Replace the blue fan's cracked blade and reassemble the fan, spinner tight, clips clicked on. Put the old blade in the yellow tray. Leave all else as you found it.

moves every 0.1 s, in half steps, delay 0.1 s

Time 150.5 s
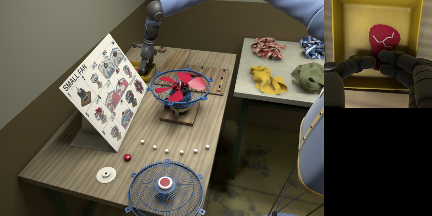C539 R468695575476597507528500596006t500484659i515510660m485514661e591574573

hold
hold
R502494499
hold
hold
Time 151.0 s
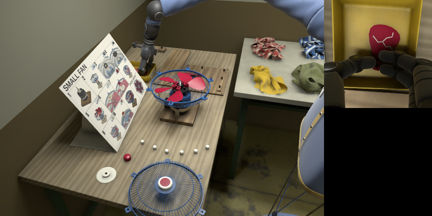C539 R468694575476597507528500596006t500484659i515510660m485514661e591574573

hold
Rt500501500m500499500
Rt500501500m500499500
Rt500498500i500502500m500502500
Rt500497500i500503500m500503500
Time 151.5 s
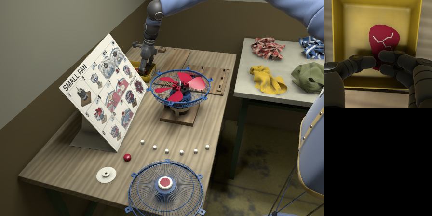C539 R468694575476597507528500596006t500484660i515511660m485514661e591574573

Rt500495500i500505500m500505500
Ri500507500
Rt500498499m500502499
hold
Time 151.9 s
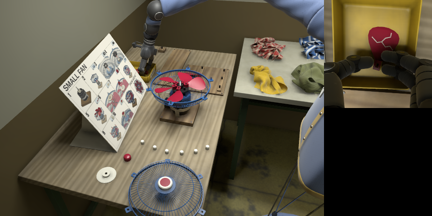C539 R468694575476597507528500596016t500480659i515517660m485519661e591574573

hold
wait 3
R502486496
R502466496
R503450498500502500500
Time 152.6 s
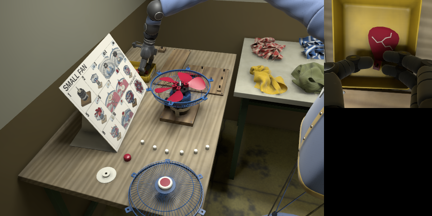C539 R468693575476597507528500596017t500480659i515519660m485519660e592573573

R509442499497508499500
R529452505492526498500
R555470512486554497500e536500519
R573488517482574497500e546510527
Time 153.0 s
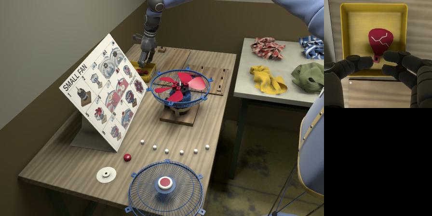C539 R472683576478597506541504591017t500480659i515519660m485519660e598569576

R578494514481580496500
R578498510482580495500
R576500503484582494500
R575500499484582494500
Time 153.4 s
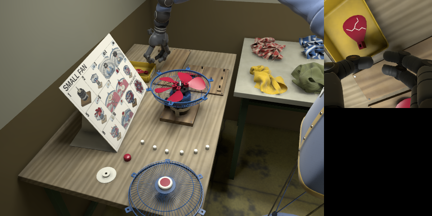C539 R489682579483598505584512552017t500480659i515519660m485519660e610573582

R575498495486584493500e542520521
R575498490487582491500e537514517
R574498486488582493500e535494511
R572500482490584492500e534492509
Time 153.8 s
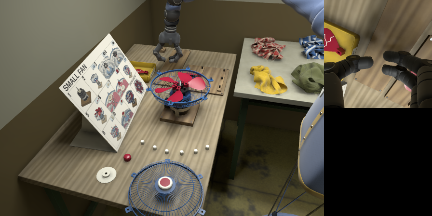C539 R505682578489599503599511493017t500480659i515519660m485519660e620574586

R571498478490584492500e531498508
R569498475492582491500e529488505
R570498469494584490500e527490504
R568496461495584492500e526502507
